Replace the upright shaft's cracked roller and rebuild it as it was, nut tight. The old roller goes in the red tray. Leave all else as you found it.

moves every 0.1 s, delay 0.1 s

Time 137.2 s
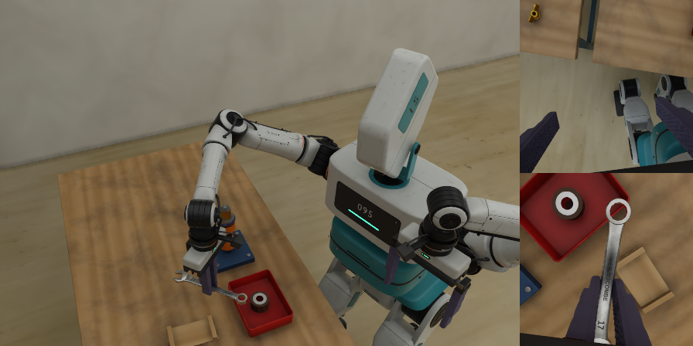C539 R468752444501600500458500409017e479678516 L583709403500600500435500576128e656656396

R477525474499462501500
R478528477499465501500
R485533484499475501500
R492536492499487501500e499519488
R496529497499495500500e500511495
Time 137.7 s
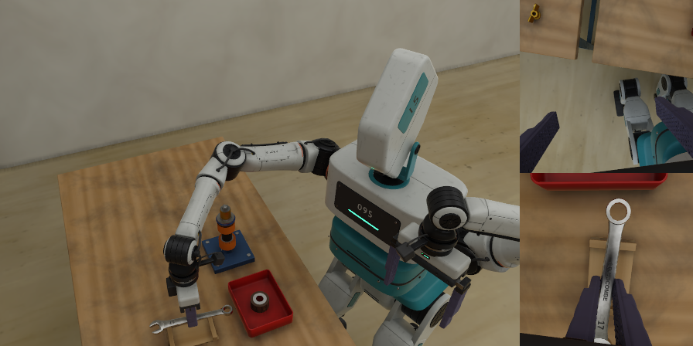C539 R457770430500600500528500404017e479693501 L583709403500600500435500576128e656656396

R499519499500499500523e500508498
R500509500
hold
R500501501
hold
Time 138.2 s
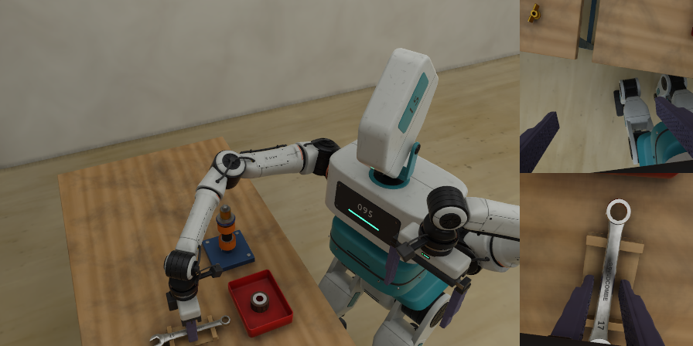C539 R456779429500600500532500405040e479697499 L583709403500600500435500576128e656656396

hold
R500500500
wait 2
R500493500
R500484500
R501472502
R502463506
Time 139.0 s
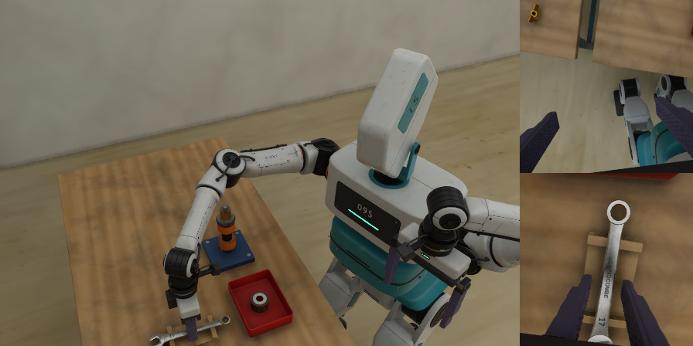C539 R456776429500600500532500405040e479696500 L583709403500600500435500576128e656656396

R503460511
R504460516
R505462518
R505466518
R504475513
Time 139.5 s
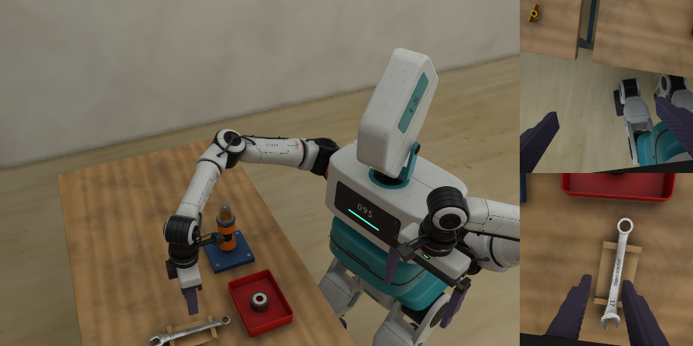C539 R457755436500600500532500405040e479684508 L583709403500600500435500576128e656656396

R503484508
R501493504
hold
hold
hold
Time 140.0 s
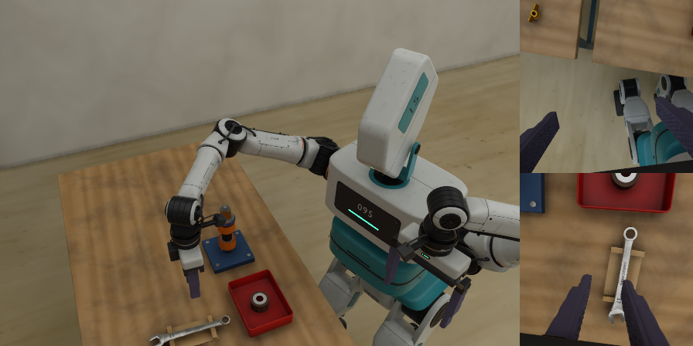C539 R459746440500600500532500405040e479681513 L583709403500600500435500576128e656656396

hold
hold
hold
hold
hold
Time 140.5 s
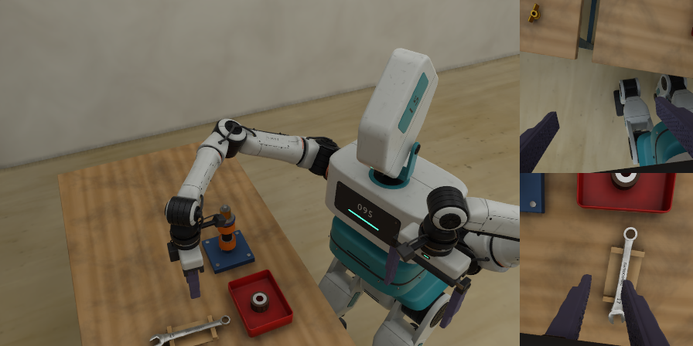C539 R459747440500600500532500405040e479681512 L583709403500600500435500576128e656656396

hold
hold
hold
hold
hold
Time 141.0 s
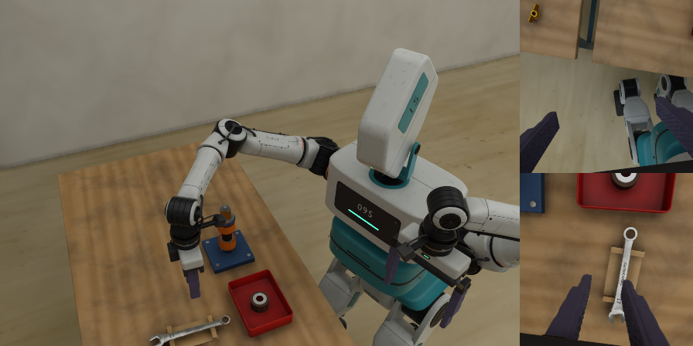C539 R459747440500600500532500405040e479681512 L583709403500600500435500576128e656656396

done
